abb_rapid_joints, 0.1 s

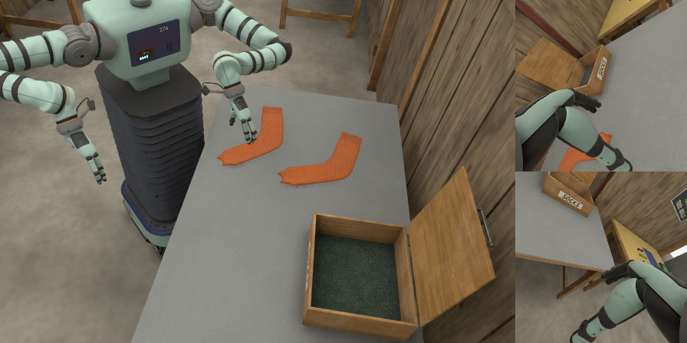R joints 0 100 9 127 -125 68 -152, 423 -370 226, 0 0 -100, 100 0 0, 81, tips 13 -10 103, 18 89 104, 3 90 105. L joints 74 39 -53 110 85 -120 115, 514 56 207, 0 0 -100, -100 0 0, 81, tips 13 10 103, 18 -89 104, 3 -89 105. Torso joints 253. Base. Camera 1257 -506 1049, -51 44 -74, 61 79 5
T_ROB_R: MoveAbsJ [-0.5,100.0,9.4,127.3,-125.5,67.9,-151.9], vmax, fine, tool0;
T_ROB_R: g_MoveTo 80.6;
T_ROB_R: Set_thumb [12.6,-10.3,103.3];
T_ROB_R: Set_index [17.8,89.0,104.3];
T_ROB_R: Set_middle [3.4,89.6,105.3];
T_ROB_L: MoveAbsJ [74.1,38.5,-53.4,109.8,84.8,-120.2,114.8], vmax, fine, tool0;
T_ROB_L: g_MoveTo 80.6;
T_ROB_L: Set_thumb [12.7,10.3,103.3];
T_ROB_L: Set_index [17.8,-89.0,104.3];
T_ROB_L: Set_middle [3.4,-89.5,105.3];
Set_torso [253.2];
Set_base [0.0,0.0,0.0];

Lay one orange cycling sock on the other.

T_ROB_R: MoveAbsJ [-2.9,99.1,12.5,127.9,-126.2,69.1,-152.4], vmax, fine, tool0;
T_ROB_L: MoveAbsJ [74.3,38.8,-53.5,110.9,85.4,-120.8,115.9], vmax, fine, tool0;
Set_base [29.6,-5.6,1.0];
